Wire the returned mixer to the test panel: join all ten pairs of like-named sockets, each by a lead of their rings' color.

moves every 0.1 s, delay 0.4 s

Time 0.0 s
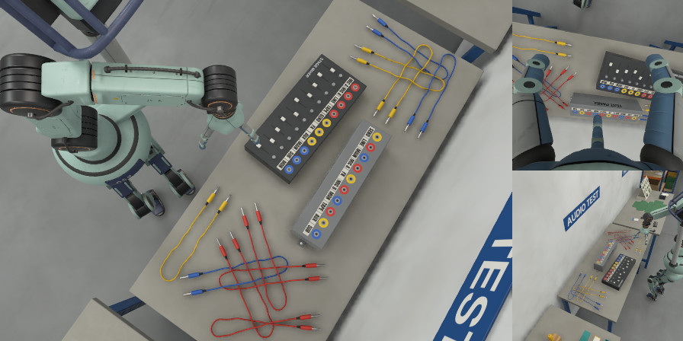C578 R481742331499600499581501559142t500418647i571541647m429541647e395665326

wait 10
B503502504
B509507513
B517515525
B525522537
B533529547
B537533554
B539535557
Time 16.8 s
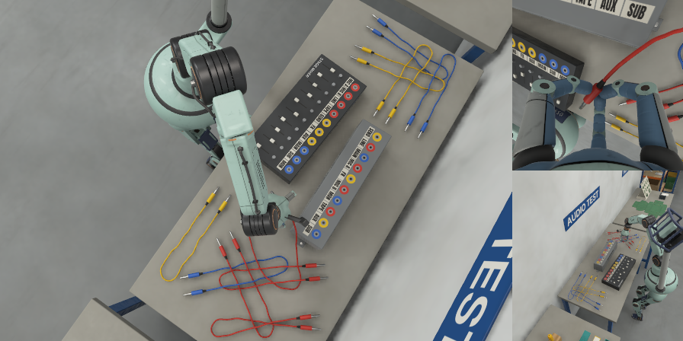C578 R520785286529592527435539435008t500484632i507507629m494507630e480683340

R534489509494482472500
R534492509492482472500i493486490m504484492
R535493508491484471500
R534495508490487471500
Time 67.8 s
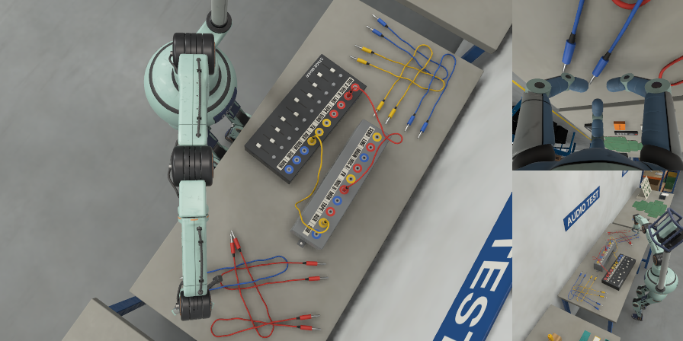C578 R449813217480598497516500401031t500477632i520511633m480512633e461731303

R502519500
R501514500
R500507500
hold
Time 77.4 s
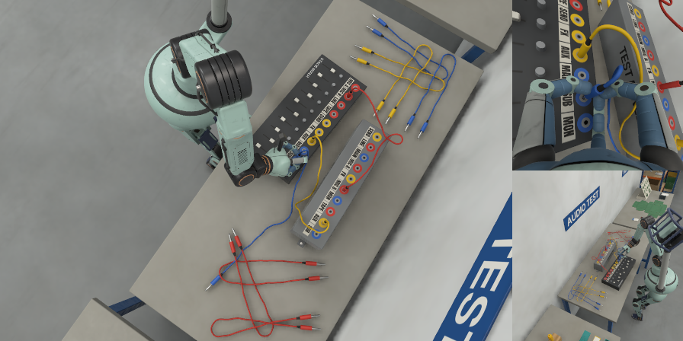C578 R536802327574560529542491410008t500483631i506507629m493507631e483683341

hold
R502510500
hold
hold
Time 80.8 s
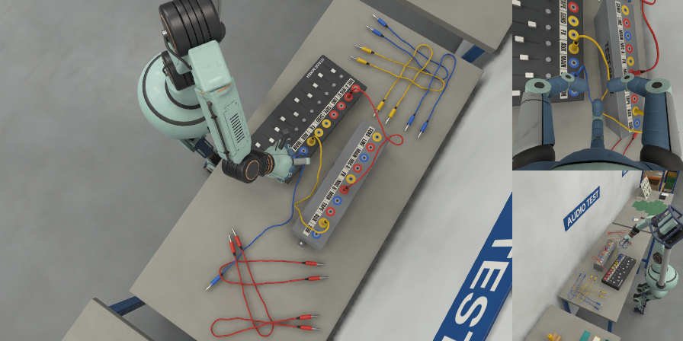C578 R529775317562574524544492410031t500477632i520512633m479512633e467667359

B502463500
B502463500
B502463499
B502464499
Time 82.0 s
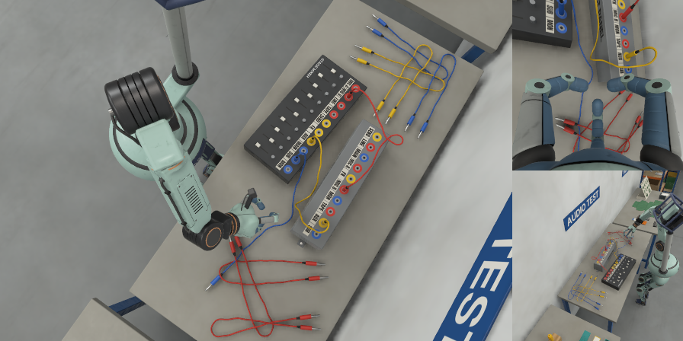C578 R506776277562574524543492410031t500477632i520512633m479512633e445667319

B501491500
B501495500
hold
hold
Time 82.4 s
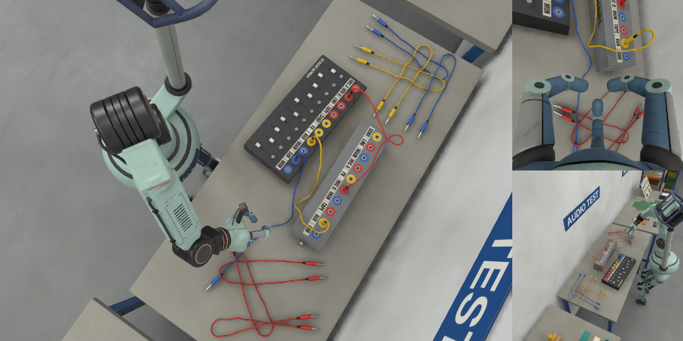C578 R501776268562574524543492410031t500477632i520512633m479512633e440667310

hold
hold
hold
R503485498498497500500
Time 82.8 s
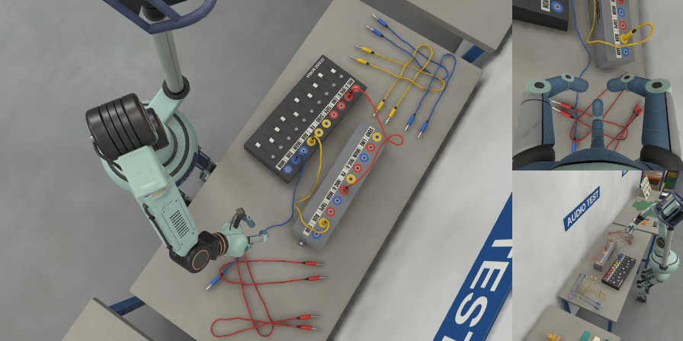C578 R500776266562574524543492410031t500477632i520512633m479512633e439667308

R507473496495492500500
R512478493489484500500
R516490489484476500500
R519502486483473499500
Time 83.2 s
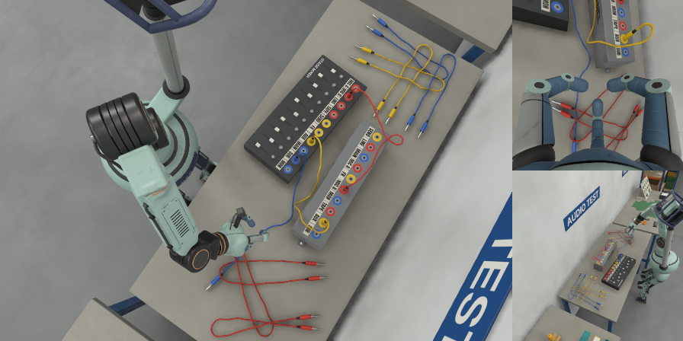C578 R500775266562575524544492411031t500477632i520512633m479512633e439667308

R520509485482472499500
R519512486482472498500
R519513488483472498500
R519513487483472498500
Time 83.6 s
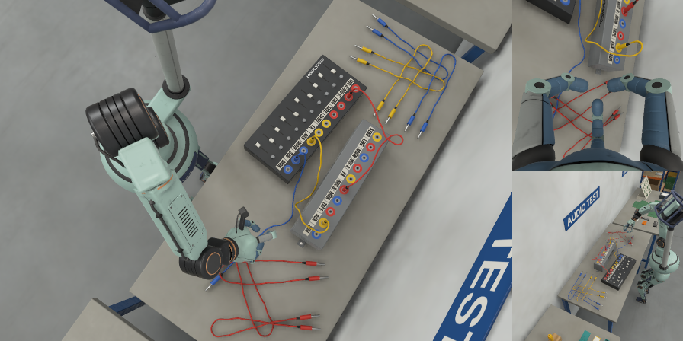C578 R506767262555579526567477429031t500477632i520512633m479512633e439667309

R519513486483472498500
R519513487483472498500
R519513487484472498500
R519514487484472498500
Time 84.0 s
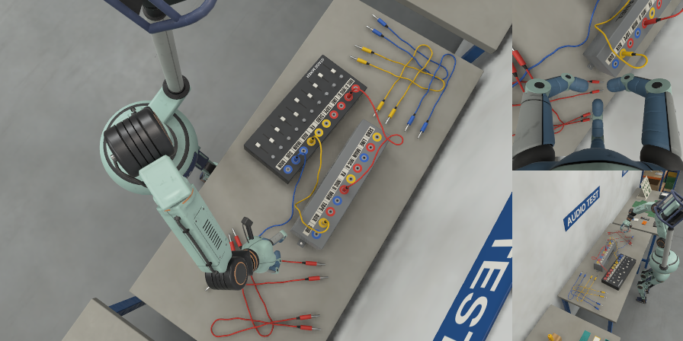C578 R514773256546585527588461472031t500477632i520512633m479512633e446671301

R520516487484472498500
R520516486484472498500
R520517486485471498500
R520519486485470499500
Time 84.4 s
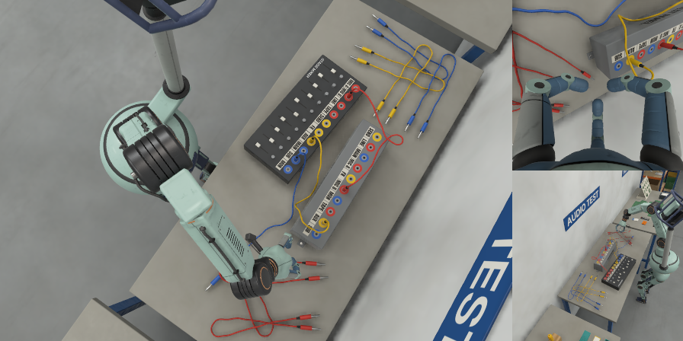C578 R522779250538590524588457522031t500477632i520512633m479512633e453676295

R520520487485470499500
R521520487486470499500
R521521487486471500500
R520523487486471500500
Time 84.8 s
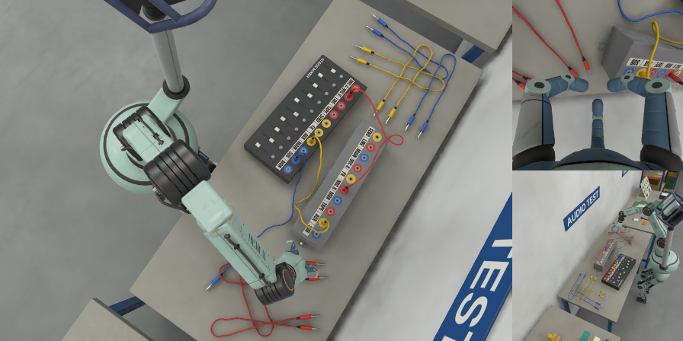C578 R531787244531593519566465566031t500477632i520512633m479512633e462683289

R520524487487471500500
R519528488488472501500
R516529491489476501500
R510528494493484500500
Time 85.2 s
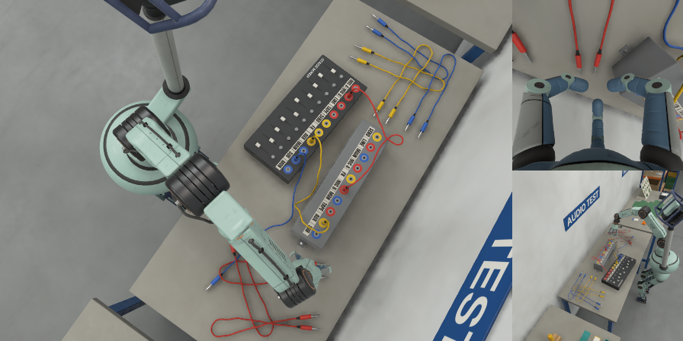C578 R540796238524596511528482594031t500477632i520512633m479512633e470692285

R505523497496492500500
R502513498498497500500
hold
hold
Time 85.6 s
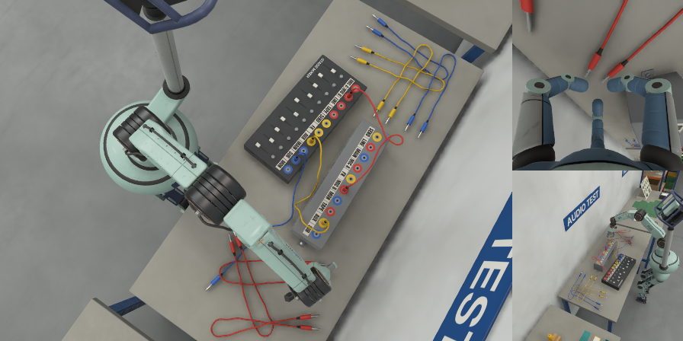C578 R548808233520598504489498599031t500477632i520512633m479512633e478703281

hold
R495507499500502499500
R491515498500503499500
R492519498500503500500
R495521499500503500500
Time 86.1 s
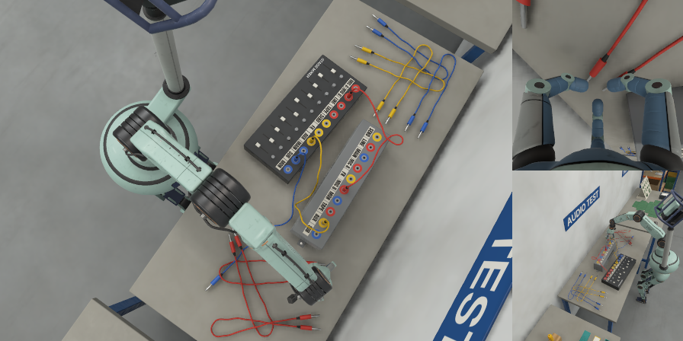C578 R548813232520598503485500599031t500477632i520512633m479512633e481706280

R497519500
R499514500
R500507499
hold
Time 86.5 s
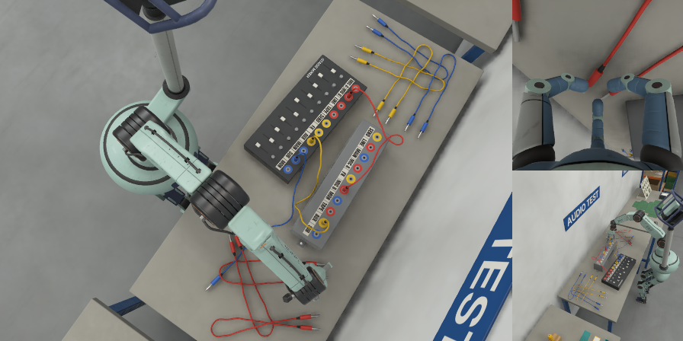C578 R546818231521598503488500599031t500477632i520512633m479512633e480707279

R500502500
hold
Rt500504500i498498501m505497499
R500503500i497498501
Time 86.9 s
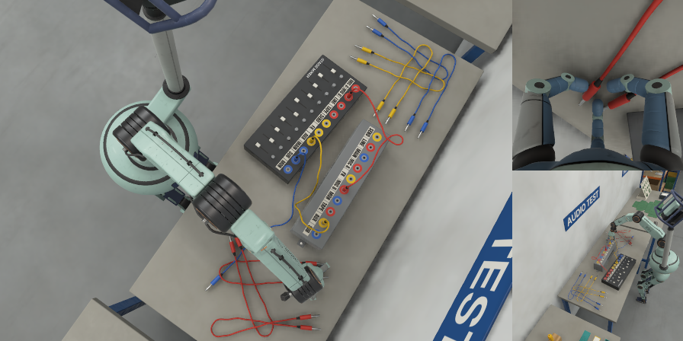C578 R545824231521598502490500599031t500477632i519512632m479512633e481710278

Rt500504500i497498501
R500503500t500503500i498498501m504498500
R501504500t500503500i498498501m504498500
Rt500501500i498498502m504498500
R500504500t500498500i498498502m500499500
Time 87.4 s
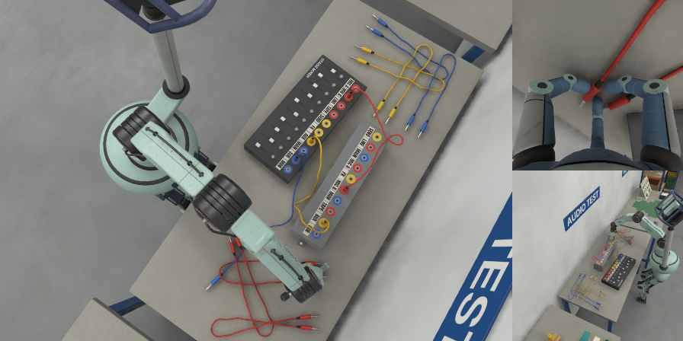C578 R545824231521598502490500599023t500480632i516510631m483510632e481710278

Rt500502499i499499500m503497498
Rt500509495i493495495m511493492
Rt500515491i487492489m517490486
Rt500515490i485490487m516489485
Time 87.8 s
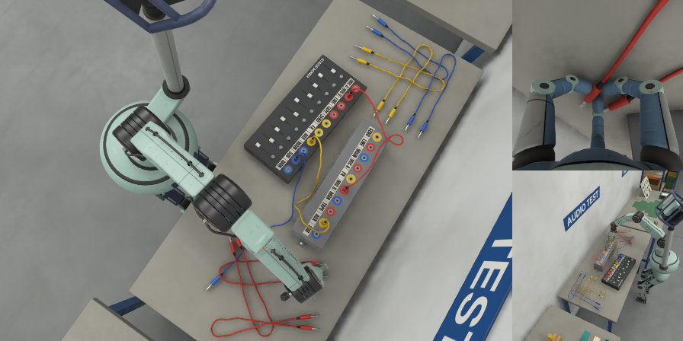C578 R545824231521598502490500599017t500482632i512508631m487509633e482711277

Rt500516491i487489489m513488488
R501502501i488488490m510488490
hold
Ri488487488m509487489
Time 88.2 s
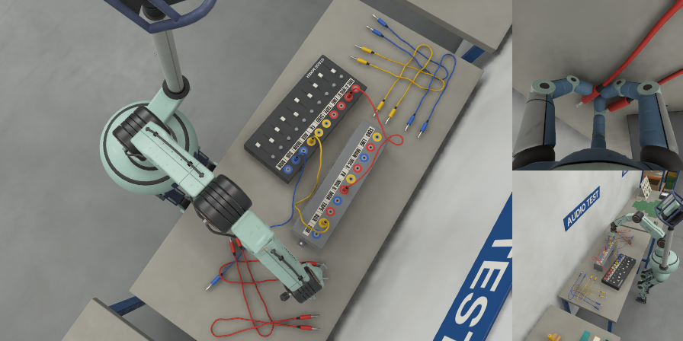C578 R545825231521598502490500599009t500484631i508508628m494508629e482711277

hold
hold
hold
Ri489486488m509486489
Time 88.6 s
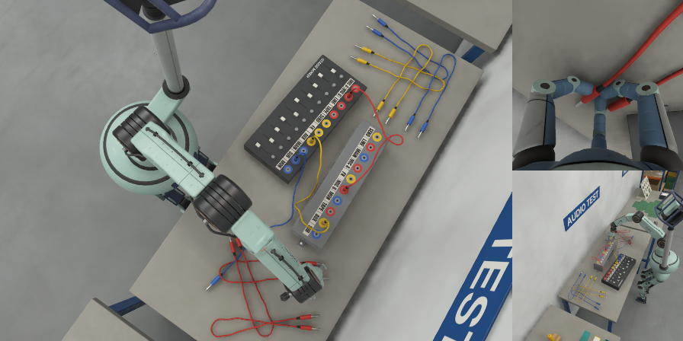C578 R545825231521598502490500599008t500484631i508508629m495508630e482711277

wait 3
R500484500500502499500
R497464499501504499500t500515490m508486490
R488449498502508498500t500512492i494487491m503488493
R478443497503512496500t500511493i496488492m501489495
R468444496504517495500t500512492i495487491m502489494
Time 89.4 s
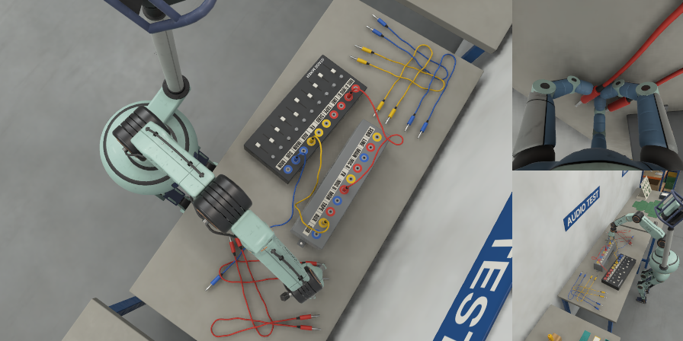C578 R545825231521598502490500599008t500484631i507508629m494507630e482711277

R462446496505520494500t500516490i493487490m505488493
R459448498505521493500t500517488i491486488m507487491
R459450499505521492500i490485487m507487490
R459450499504522492500t500516490
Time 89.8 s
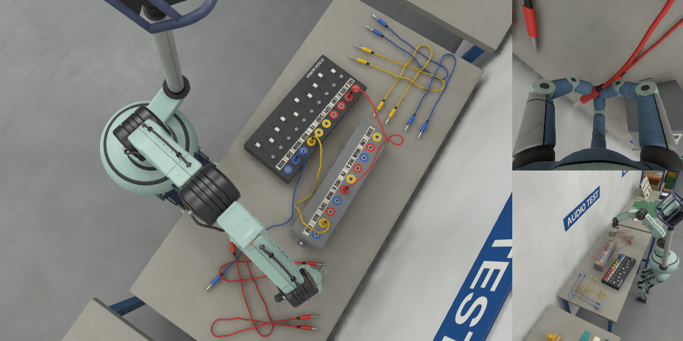C578 R540805230524597502501498600008t500483632i508507630m494507631e474697282

R458450498504523492500
R458451499503522491500
R458451499503521490500
R458451499503521490500i491484487m506487491
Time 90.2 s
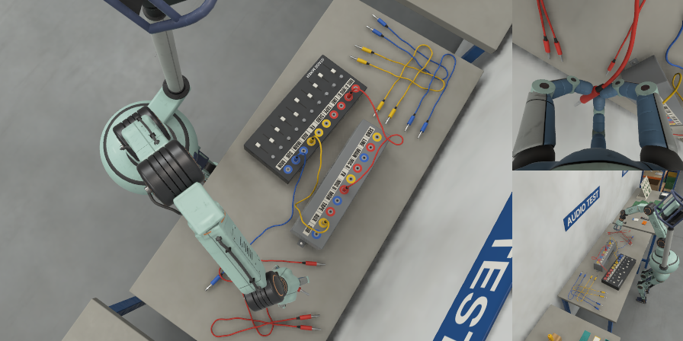C578 R523782229535594499532489594008t500484631i508507630m494506631e456680290

R458450499504521490500
R458452499505520489500
R458451498506519488500
R459450498507516488500m505487492
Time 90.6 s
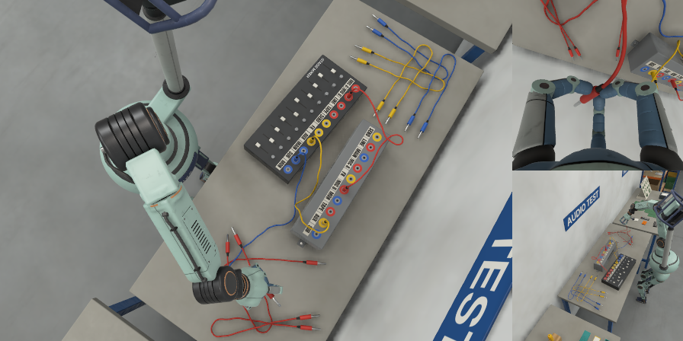C578 R505760228547588489559478578008t500484631i508507630m494506631e441668305

R459449499508514488500
R461450501509513487500
R463449504510511485500
R473454512514507483500t500516489m504487492
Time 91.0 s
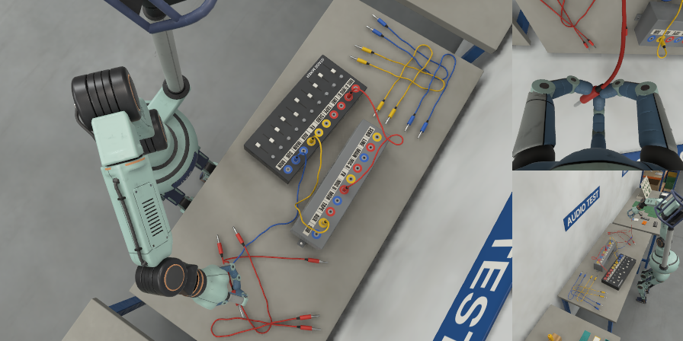C578 R487738227557580479575462554008t500484631i508507630m494506631e431663321

R487461521519504479500
R512481529522500478500
R534502534524496480500
R547515535524494483500i492484487m503486493
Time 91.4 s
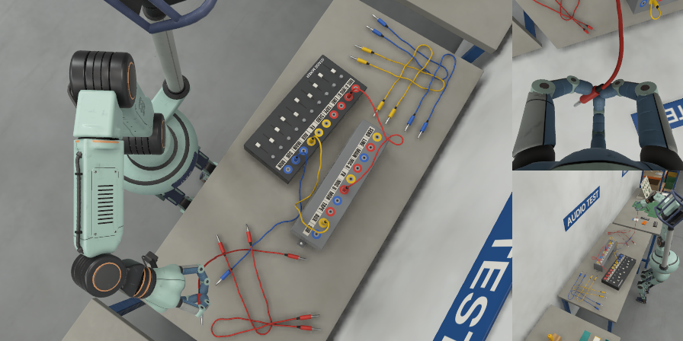C578 R470716228567570476573440533008t500484631i508507630m494506631e431663329

R550520534522495486500
R550522534520496489500
R551524535520496491500
R551524535519498494500
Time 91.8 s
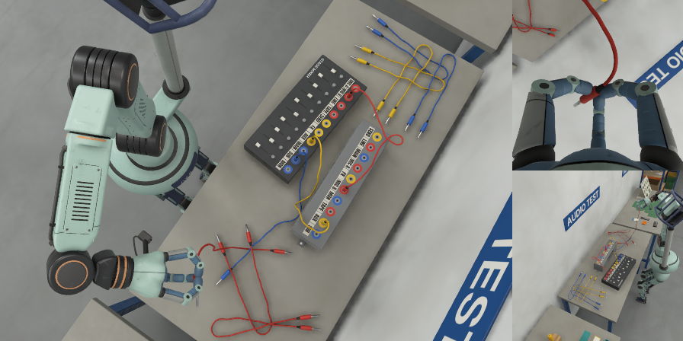C578 R474706240585552494552415508008t500483631i507507630m494506631e431663330

R551525535518499496500
R550524535516500499500
R550525535515501501500
R551525537514502503500
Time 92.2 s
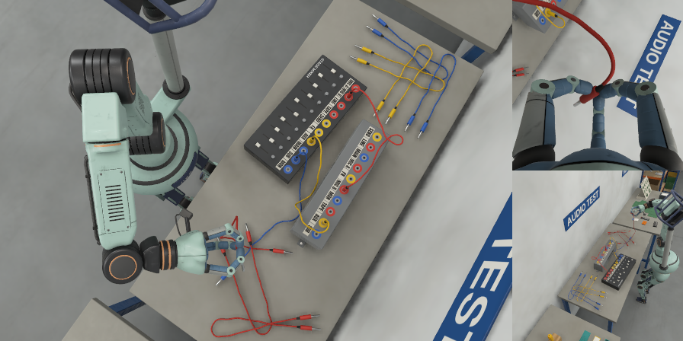C578 R495714256593535512537409482008t500483631i507507630m493506631e430662330

R549525537513503504500
R549525537513502505500
R549525538513502506500
R549525538513501507500
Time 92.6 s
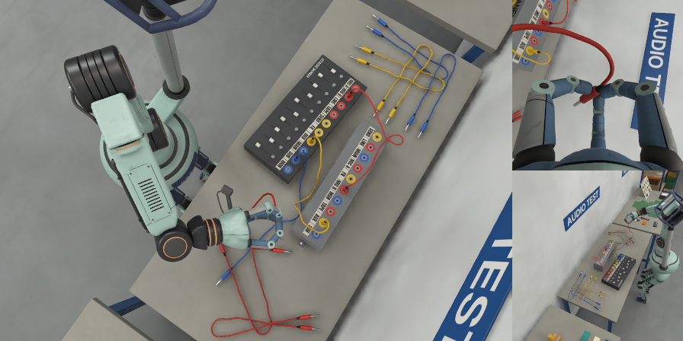C578 R517724272594529519534415460008t500483631i507507630m493506631e429662328

R549525538514500506500
R550525538515499506500
R550525538515498505500
R549525538515498504500
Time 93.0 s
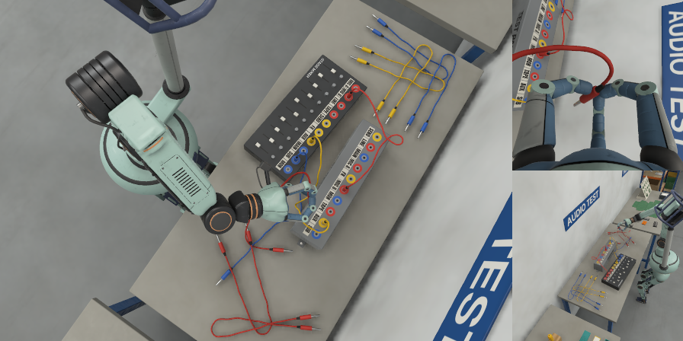C578 R538735288592532521538427443008t500483631i507507630m493506631e431663324

R550526539516498503500t500517490i486489487m515489485
R550526539516499503500
R550527539515499503500
R547530538514499502500
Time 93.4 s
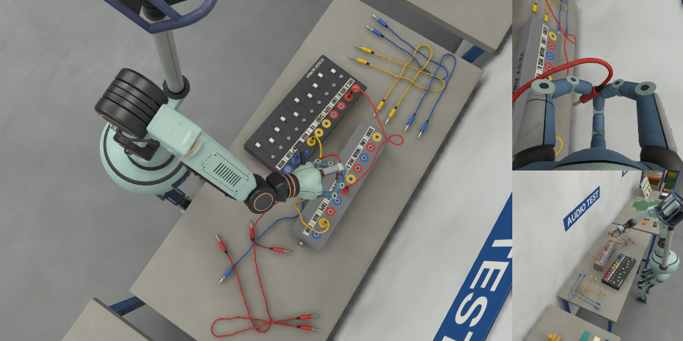C578 R559745304589534529544445429008t500483631i507507630m493506631e445667317

R542534536513499502500
R533542530510499502500
R522549523507499501500
R512546514
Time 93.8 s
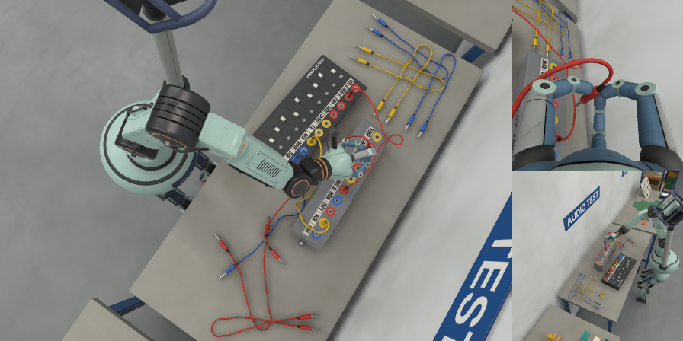C578 R580756321587531538547465419008t500484631i507508630m495507631e465675314

R505537506501500500500t500516491i487489488m513489487
R501521502t500513493i490490491m510490490
R499508501i491491492m509490490
R499501501
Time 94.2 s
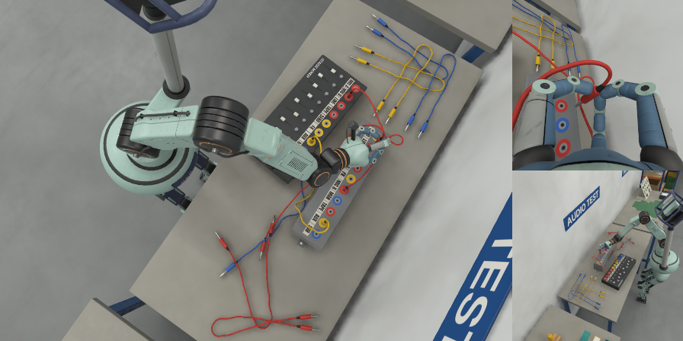C578 R593773333586527543549479416008t500484631i507508630m495507631e484689315

hold
hold
hold
hold
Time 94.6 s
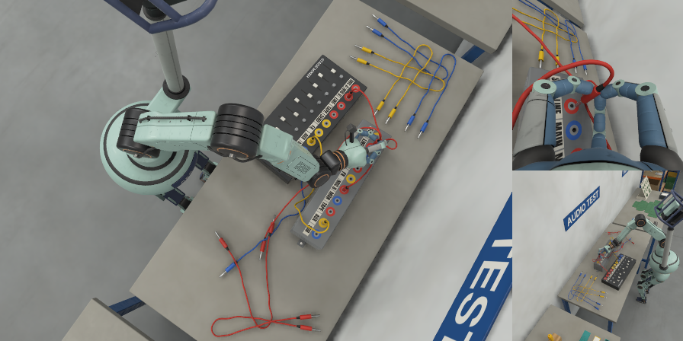C578 R595783335586527543549479415008t500484632i507508630m495508631e490696315

hold
hold
hold
hold
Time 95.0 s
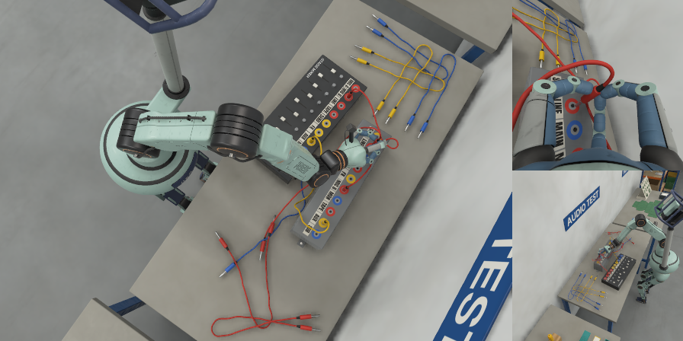C578 R594783335586527543549479415008t500484632i507508630m495508631e490696315

hold
hold
hold
hold
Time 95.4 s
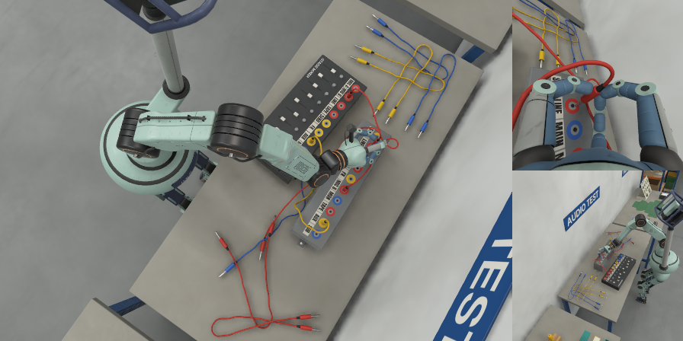C578 R594783335586527543549479415008t500484632i507508630m495508631e490696315

hold
hold
hold
hold
